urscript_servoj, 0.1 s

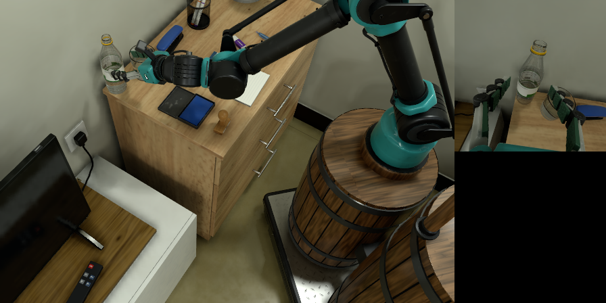R joints -73 34 135 -44 40 -128, 559 714 906, 65 60 -47, 68 -74 0, 84. Camera -351 695 1864, 50 -18 -85, -23 -97 7
servoj([-1.2759, 0.5955, 2.3638, -0.7687, 0.7045, -2.2416])
rq_move(70)

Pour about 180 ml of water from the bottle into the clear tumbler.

servoj([-1.3011, 0.5161, 2.3476, -0.7902, 0.7230, -2.2135])
